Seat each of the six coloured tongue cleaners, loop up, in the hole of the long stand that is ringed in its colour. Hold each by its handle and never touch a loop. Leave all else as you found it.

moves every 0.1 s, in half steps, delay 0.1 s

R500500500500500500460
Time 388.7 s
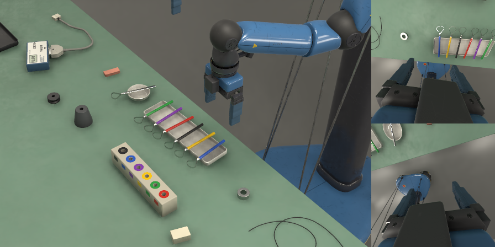C543 R483755661500600500445500583094e559722669 L522760543500600500444500583094e597714568

R498496486498500502460 L506494496500500502500
R495490462496498506460 L516484492498500504500
R492484436494496508460 L528470483494500506500
R491480414494496506460 L539458475492500510500
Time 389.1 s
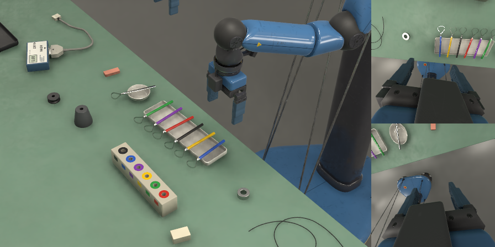C543 R482754655497600498444500583070e559722668 L524757542498600499444500583094e598715568

R489478402496496504460 L547452469492500512500
R489478400498496504472 L549450469492500510500
R487480402498496502500 L549452469492500510500
R487482402500496500500 L549452467492500510500
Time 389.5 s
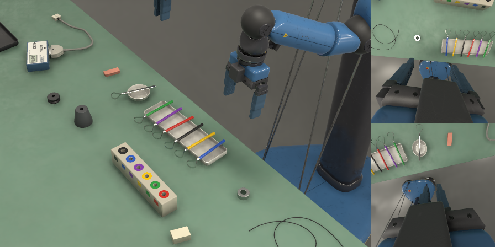C543 R480749634494600496441499581020e554720663 L534746535489599493444500583094e607718569

R487482402500496498500 L551454466492500510500
R487482404500496498500 L553456466492500510500
R489482402500496498500 L553458466490500512500
R489484402502496496500 L555460464490500512500
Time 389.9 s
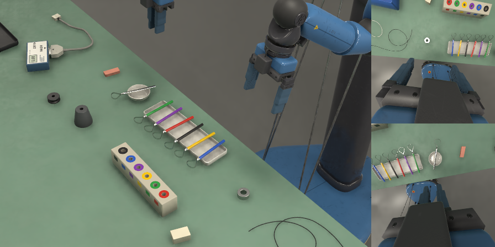C543 R477745612495600497439499579020e545716654 L546736528480597487445500583094e615720570

R489486404504494494500 L553470466490500512500
R489490404504494494500 L545482471490500514500
R490494422504496492500 L533492477492500512500
R495496452506498490500 L520498487494500506500
